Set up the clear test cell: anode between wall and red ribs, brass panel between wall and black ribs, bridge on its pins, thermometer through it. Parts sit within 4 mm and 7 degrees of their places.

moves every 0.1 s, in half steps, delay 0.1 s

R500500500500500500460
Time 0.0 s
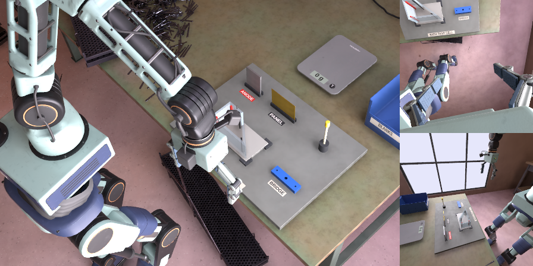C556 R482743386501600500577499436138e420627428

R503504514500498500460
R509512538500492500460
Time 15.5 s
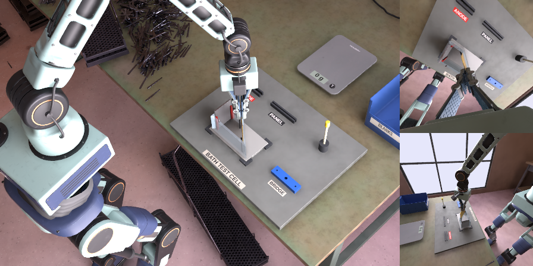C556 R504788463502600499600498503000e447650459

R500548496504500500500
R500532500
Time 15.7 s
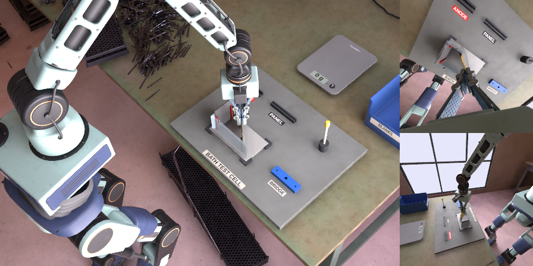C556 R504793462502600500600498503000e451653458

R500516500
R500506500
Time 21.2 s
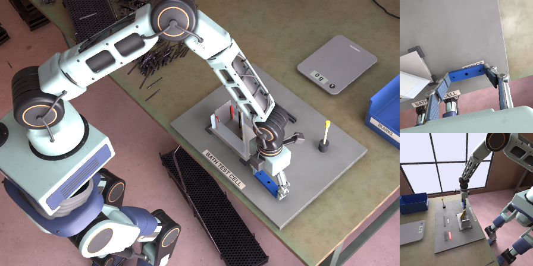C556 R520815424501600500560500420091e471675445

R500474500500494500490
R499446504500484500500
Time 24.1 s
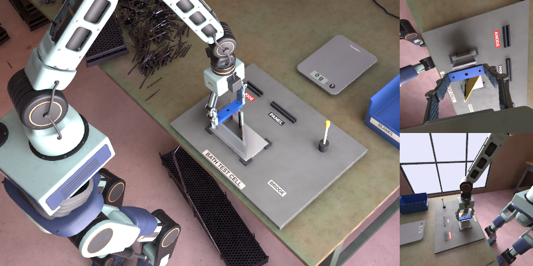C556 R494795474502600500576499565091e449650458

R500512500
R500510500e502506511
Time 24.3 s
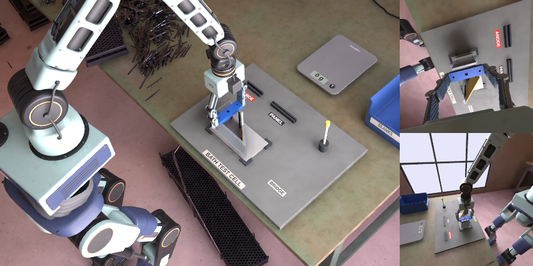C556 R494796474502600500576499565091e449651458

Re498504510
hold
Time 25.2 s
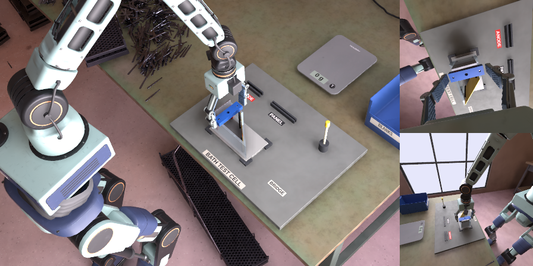C556 R494797474501600500576499565108e450652460

hold
R500484500
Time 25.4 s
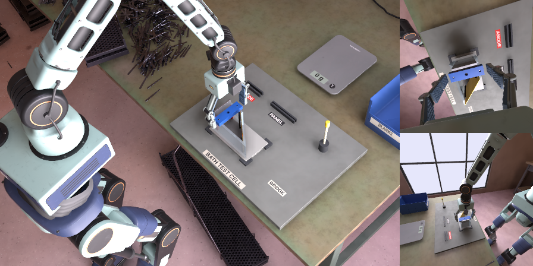C556 R494797474501600500576499565108e450652460

R500458500
R510428495
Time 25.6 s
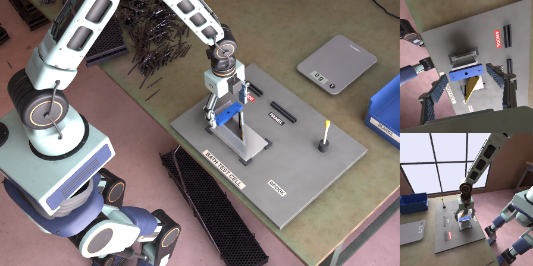C556 R494795474501600500576499565108e449651459

R529404492
R558408483500500500460
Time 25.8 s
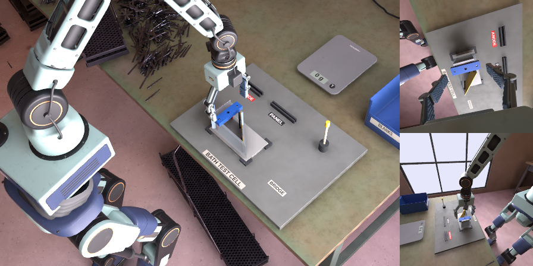C556 R496785473502600500576498565108e445647457

R584436474499500502460
R609464466499500502460
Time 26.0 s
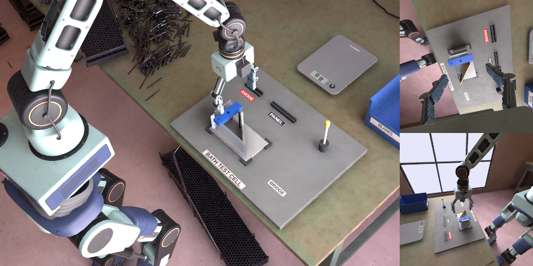C556 R503776471502600500576498565103e442643454

R620486464500500500460
R620496464500500500460
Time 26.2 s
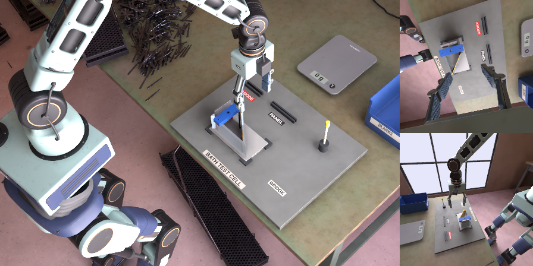C556 R516773467501600500576499565077e447646451

R618500463500500500465
R623502463e569578487
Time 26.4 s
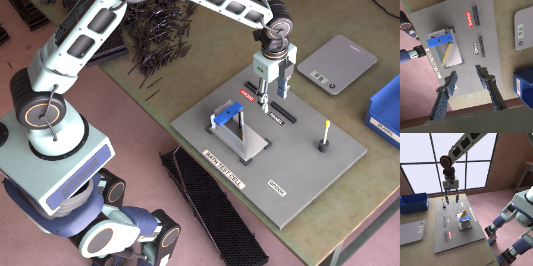C556 R529772463500600500576500565049e454652449

R620502466
R612506469
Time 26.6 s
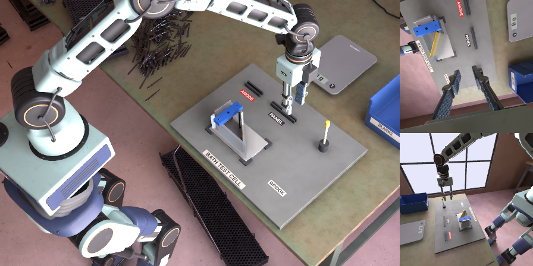C556 R542772459500600500576500565035e462661448

R599514471
R572522480
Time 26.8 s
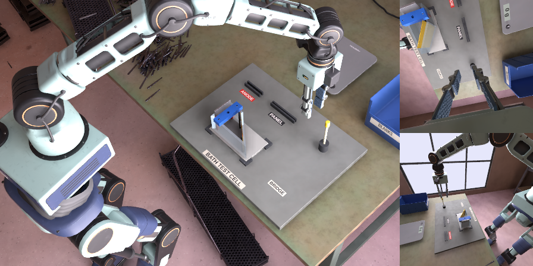C556 R556774454500600500576500565035e473678444

R540526491
R516520497
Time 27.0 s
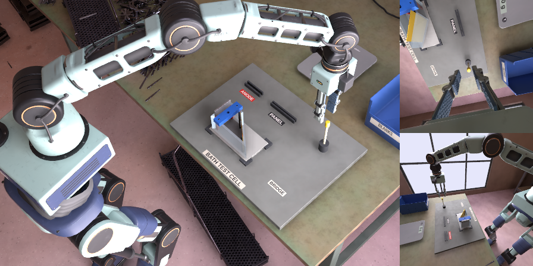C556 R560776453500600500576500565035e475683443

R504508500501500498500
R502502501
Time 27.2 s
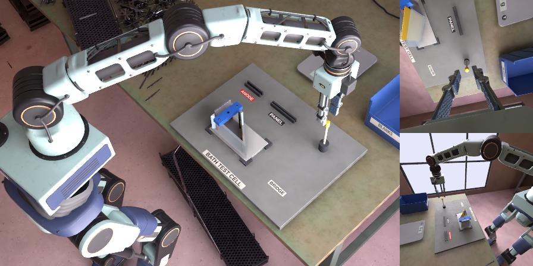C556 R561778453500600500576500565035e476686443

R502500501
hold
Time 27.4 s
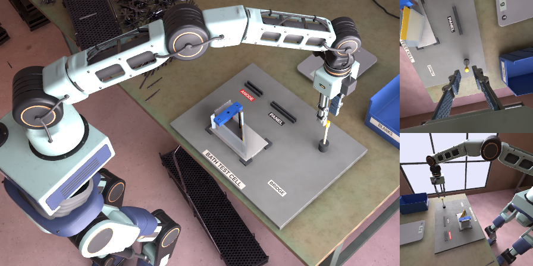C556 R561778453500600500576499565035e476687442

hold
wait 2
R503524497
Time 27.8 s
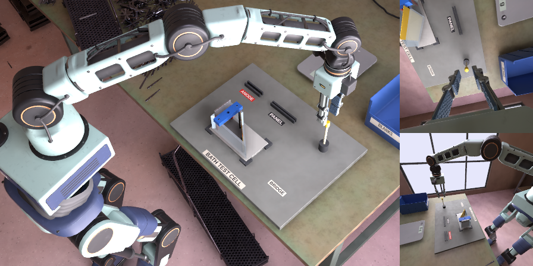C556 R561778453501600500576499565035e476687442

R504544495
R504544495
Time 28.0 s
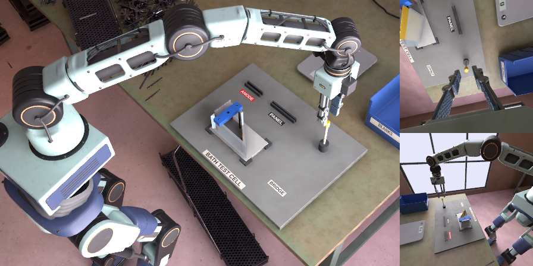C556 R562779453501600500576499565035e477688442

R503526499500500500464
R500514500
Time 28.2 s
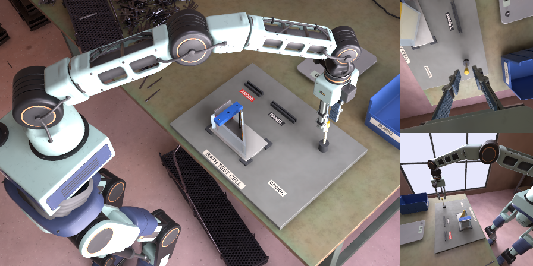C556 R562785452500600500576499565035e478691442

hold
hold
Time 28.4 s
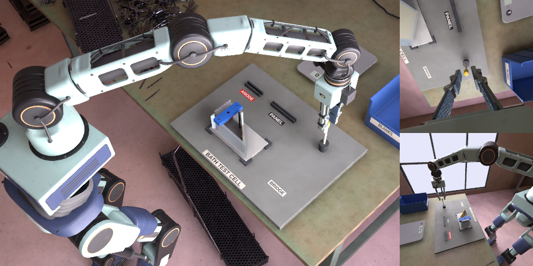C556 R562786452500600500576500565024e478693442

hold
hold
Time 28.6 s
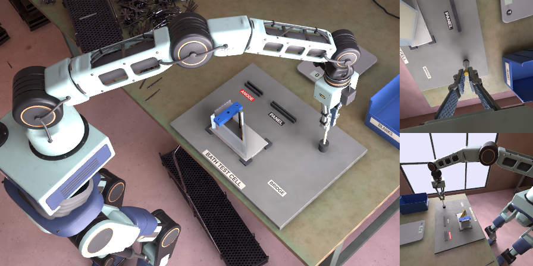C556 R562786452500600500576499565012e478692442

R500494500
R500474500
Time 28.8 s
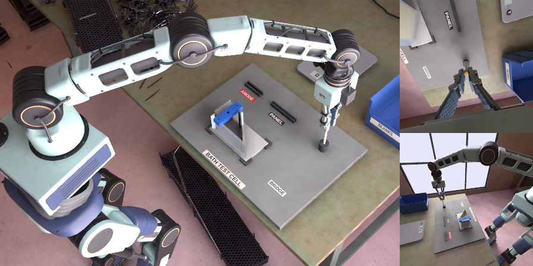C556 R562786452500600500576499565011e478692442

R500448500
R496416500
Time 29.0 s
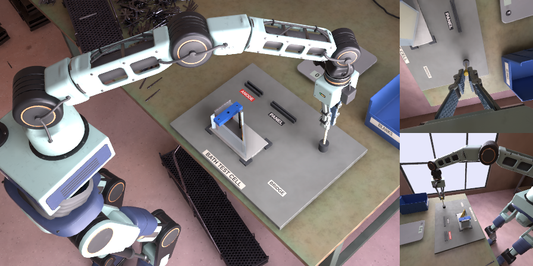C556 R562784452501600500576499565011e478691442

R486396503
R459402512
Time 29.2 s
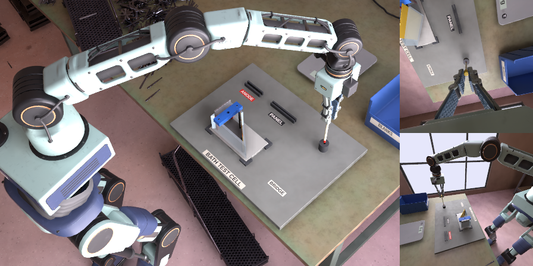C556 R562775452501600500576499565011e476686442

R430418521
R407444527e428384522
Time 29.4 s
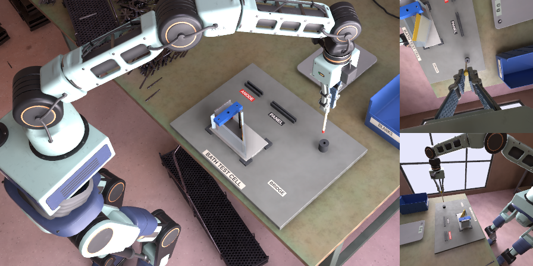C556 R556762454501600501576499565011e468669443

R394466531e421396524
R389488533
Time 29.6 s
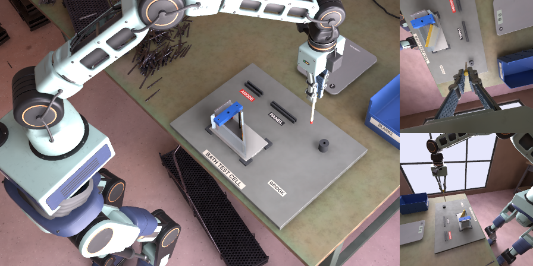C556 R548757456502600501576498565011e464662445

R387498533
R387502533499500502500
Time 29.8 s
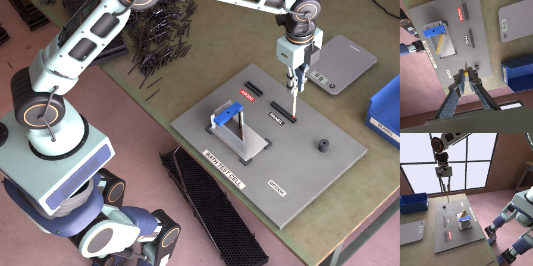C556 R536756460502600500576498565011e455652447

R387502533
R387502535
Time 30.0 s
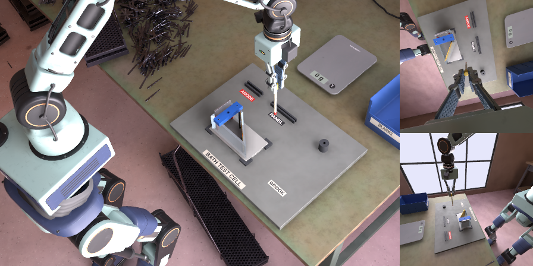C556 R524756464502600500576498565011e447644448

R389504533
R406514529
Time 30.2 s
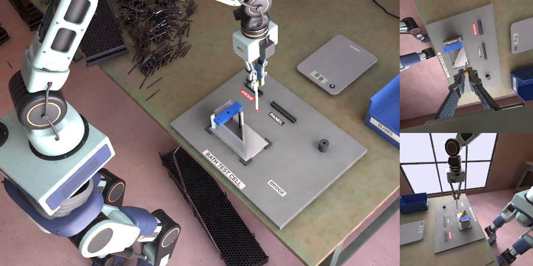C556 R511756468502600500576498565011e439639448

R430522521
R459528512
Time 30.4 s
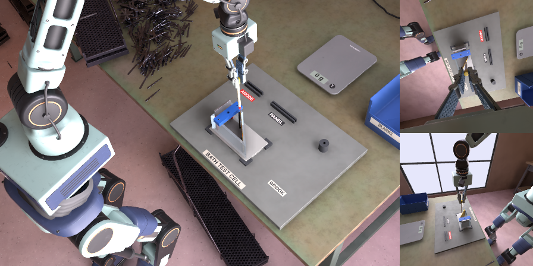C556 R500757471502600500576498565011e433635448

R483526506
R495516502
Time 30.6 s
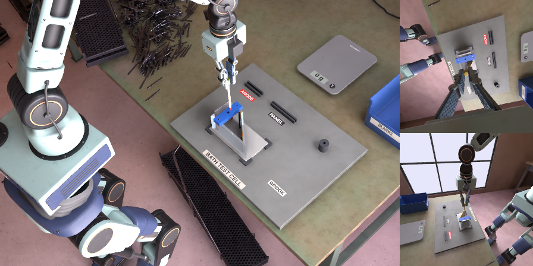C556 R495761472501600500576499565011e432635449

R499504502
hold
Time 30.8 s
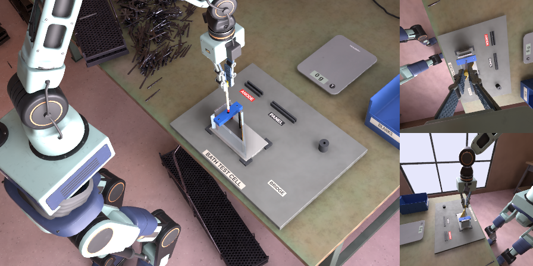C556 R495762473501600500576499565011e432635449

R500500500
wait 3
R499510502502500501500
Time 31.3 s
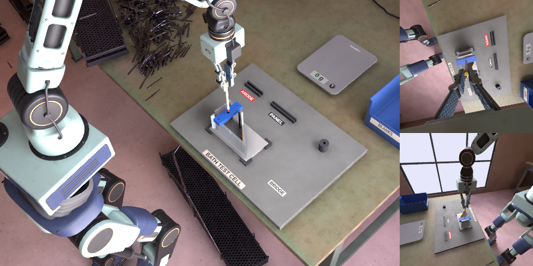C556 R495762473501600500576499565011e432635449

R499520502506500502500
R499522502
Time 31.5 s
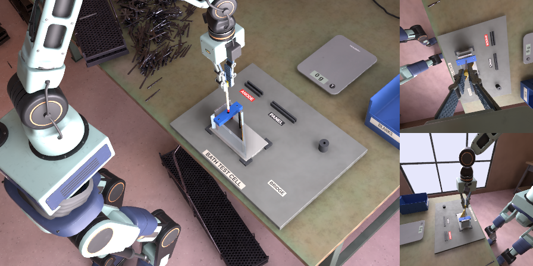C556 R494763473501600501576499565011e432635449

R500520500
R499530502
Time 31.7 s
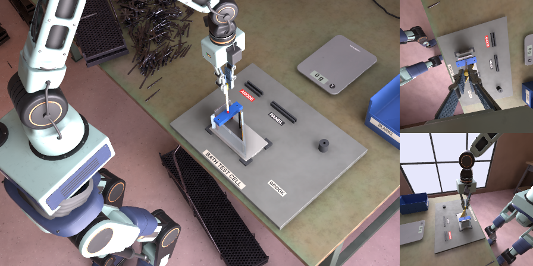C556 R495766473500600503576498565011e434636449

R500544500
R502556501
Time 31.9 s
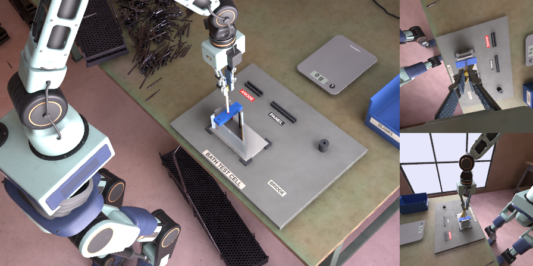C556 R494770473500600503576498565011e437639450

R500560500e528526521
R500552500
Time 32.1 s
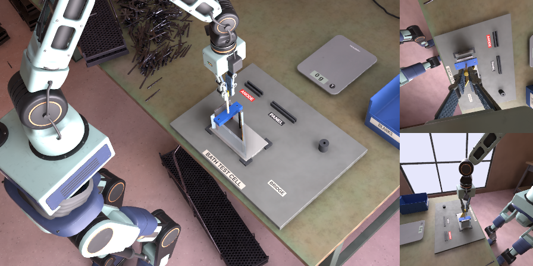C556 R495775473500600503576499565011e439640451

R500538500
R500524500
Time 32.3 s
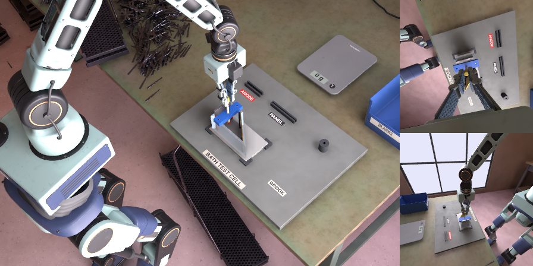C556 R495781473500600503576499565011e442643454

R500516500
hold
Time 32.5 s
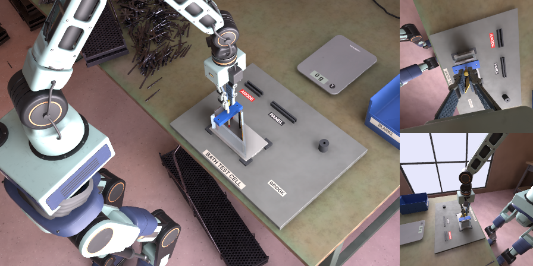C556 R495784473500600503576498565011e444645454

R500502500
hold
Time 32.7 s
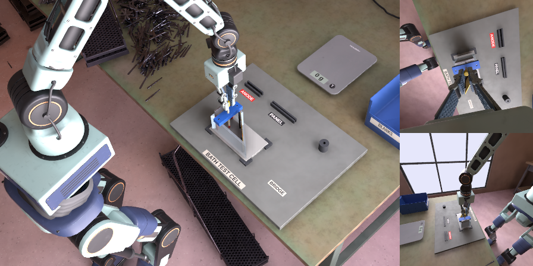C556 R495785473500600503576498565011e444645454

hold
R500502500500500500524
hold
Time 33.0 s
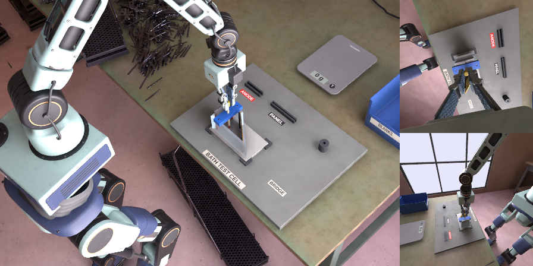C556 R495785473500600503576498565012e444645454

hold
hold
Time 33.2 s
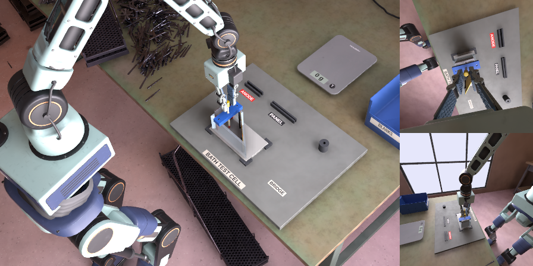C556 R495785473500600503576498565031e445645454

hold
hold
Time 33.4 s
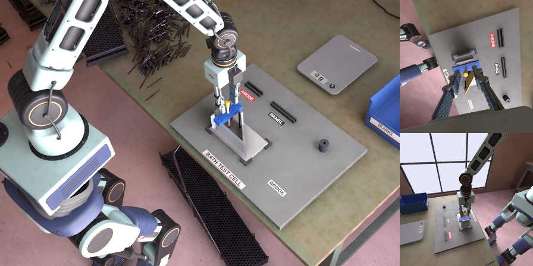C556 R494785473500600503576498565035e445645454

R500486500
R500462500
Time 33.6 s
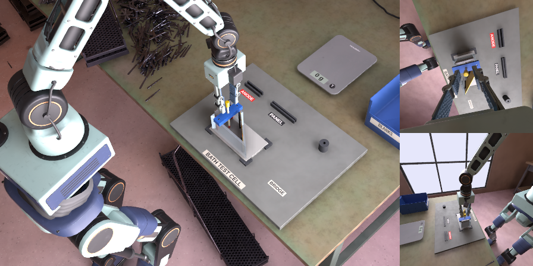C556 R494785473500600503576498565035e445645454

R500440500
R500428500
